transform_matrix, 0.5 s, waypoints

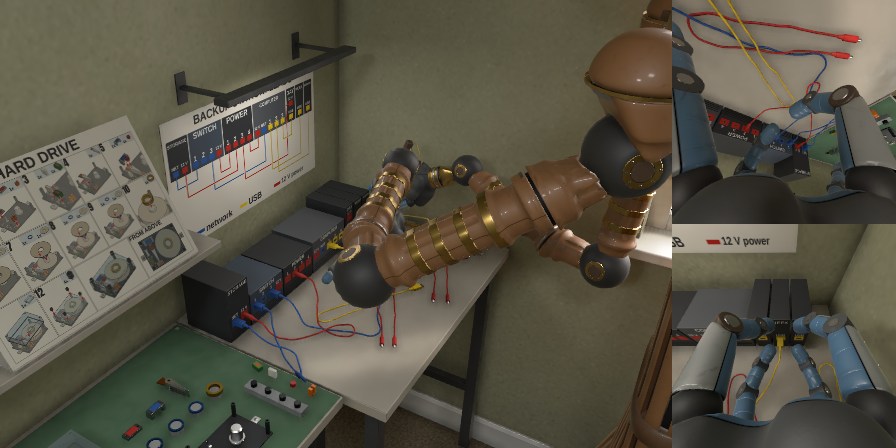R 763 -306 168, 89 0 -45, -32 -70 -64, 43, tips 0 -31 179, 31 0 179, 0 31 179, -31 0 179. L 626 34 140, 23 13 -96, -96 20 -20, 27, tips 0 24 163, 143 0 160, 0 -23 163, -146 0 157. Base. Camera -11 1209 1011, 45 -74 -49, -85 -52 0
right matrix: 0.311 -0.322 0.894 0.763 -0.712 -0.702 -0.005 -0.306 0.629 -0.636 -0.447 0.168; gripper: 0.043; thumb: 0.000 -0.031 0.179; index: 0.031 0.000 0.179; middle: 0.000 0.031 0.179; ring: -0.031 0.000 0.179
left matrix: -0.165 -0.959 0.232 0.626 -0.971 0.199 0.131 0.034 -0.172 -0.203 -0.964 0.140; gripper: 0.027; thumb: 0.000 0.024 0.163; index: 0.143 0.000 0.160; middle: 0.000 -0.023 0.163; ring: -0.146 0.000 0.157
base: 0.000 0.000 0.000

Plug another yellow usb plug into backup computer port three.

right matrix: 0.311 -0.321 0.894 0.763 -0.712 -0.702 -0.004 -0.307 0.629 -0.636 -0.447 0.167
left matrix: -0.334 -0.937 0.104 0.612 -0.896 0.350 0.272 -0.004 -0.291 -0.002 -0.957 0.064; index: 0.147 0.000 0.156
